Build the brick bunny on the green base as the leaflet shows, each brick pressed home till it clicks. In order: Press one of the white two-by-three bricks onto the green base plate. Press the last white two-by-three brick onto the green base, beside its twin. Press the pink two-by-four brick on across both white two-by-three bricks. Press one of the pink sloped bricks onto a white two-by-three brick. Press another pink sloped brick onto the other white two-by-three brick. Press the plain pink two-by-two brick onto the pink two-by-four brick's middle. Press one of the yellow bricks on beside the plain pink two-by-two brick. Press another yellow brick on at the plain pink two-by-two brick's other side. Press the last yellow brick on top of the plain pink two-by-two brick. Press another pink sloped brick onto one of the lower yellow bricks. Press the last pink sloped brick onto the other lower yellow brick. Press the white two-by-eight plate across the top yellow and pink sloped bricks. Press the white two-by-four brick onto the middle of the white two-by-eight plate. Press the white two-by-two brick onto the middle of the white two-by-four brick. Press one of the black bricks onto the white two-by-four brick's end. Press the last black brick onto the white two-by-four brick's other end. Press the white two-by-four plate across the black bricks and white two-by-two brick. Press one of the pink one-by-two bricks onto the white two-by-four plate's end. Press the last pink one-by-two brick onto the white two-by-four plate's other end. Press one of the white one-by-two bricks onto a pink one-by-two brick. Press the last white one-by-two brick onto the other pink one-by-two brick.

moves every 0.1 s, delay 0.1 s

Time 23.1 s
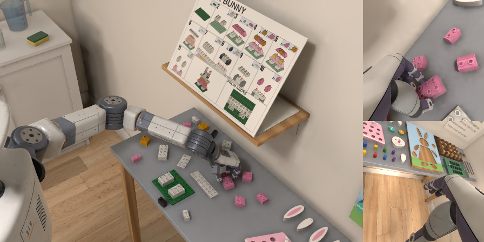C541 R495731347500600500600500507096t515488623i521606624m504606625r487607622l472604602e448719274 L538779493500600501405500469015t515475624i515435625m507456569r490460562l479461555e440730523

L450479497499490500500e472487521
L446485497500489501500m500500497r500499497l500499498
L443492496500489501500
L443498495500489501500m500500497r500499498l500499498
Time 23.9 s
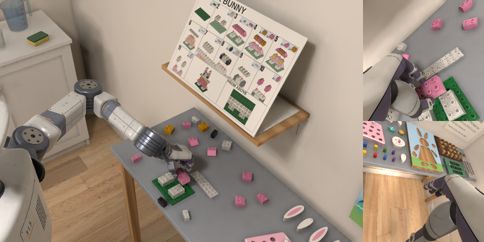C541 R495731347500600500600500507096t515488623i521606624m504606625r487607622l472604602e448719274 L497770489501600500417501444015t515475624i515435625m507456563r490459557l478459551e418723536

L494508499
L498504500
hold
hold
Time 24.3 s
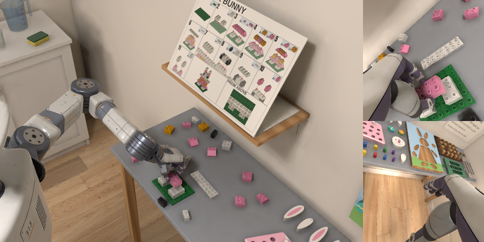C541 R495731347500600500600500507096t515488623i521606624m504606625r487607622l472604602e448719274 L492773489500600500419500442015t515475624i515435625m507455563r490458556l478458551e416723537

hold
L501502499
L501505499
L500507500
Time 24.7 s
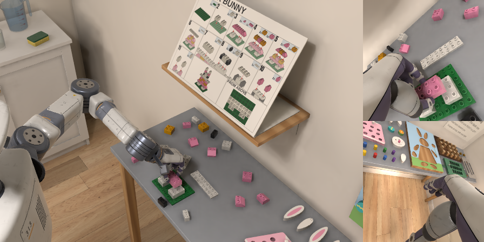C541 R495731347500600500600500507096t515488623i521606624m504606625r487607622l472604602e448719274 L492773489500600500419500442015t515475624i515435625m507455563r490458556l478458551e416723536

L500506501
L500503502
L500501502
L499501501
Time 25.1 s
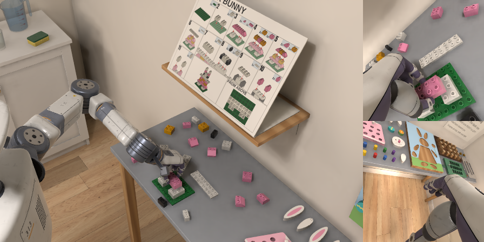C541 R495731347500600500600500507096t515488623i521606624m504606625r487607622l472604602e448719274 L493775489500600500419500442015t515475624i515435625m507455563r490458556l478458551e416724536

L498501498
L500501498
L503501498
L502501500
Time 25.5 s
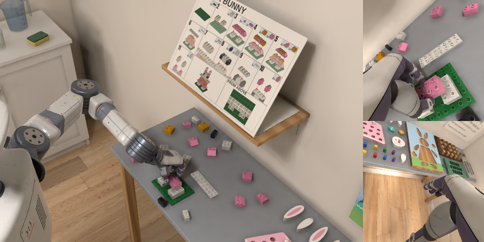C541 R495731347500600500600500507096t515488623i521606624m504606625r487607622l472604602e448719274 L492775489500600500419500442015t515475624i515435625m507455563r490458556l478458551e416724536

L500502502
L499506502
L499511501
L499511500
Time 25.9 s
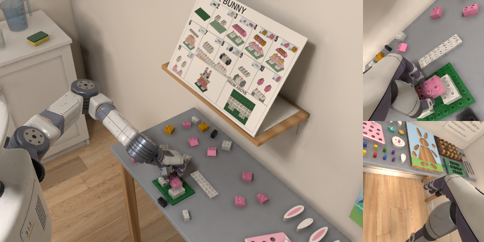C541 R495731347500600500600500507096t515488623i521606624m504606625r487607622l472604602e448719274 L493776489500600500419500442015t515475624i515435625m507455563r490458556l478458551e416724536

hold
hold
L500504500t501489498i502512497
L500501500t501500500i500501500
L500500500t500502500i500498500
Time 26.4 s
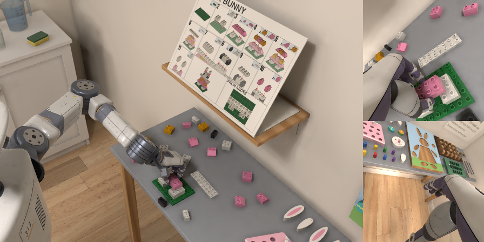C541 R495731347500600500600500507096t515488623i521606624m504606625r487607622l472604602e448719274 L493776489500600500419500442015t515475624i515434625m507455563r490458556l478458551e416725536

L500498500t500504500i500496500e501495501
L500491501t500510500i500489500m500501503r500501502l500501501
L501484505t500516500i500482500m500501507l501503503
L505482519500502500500t500511500i500486500m499501508r500501506l501502505
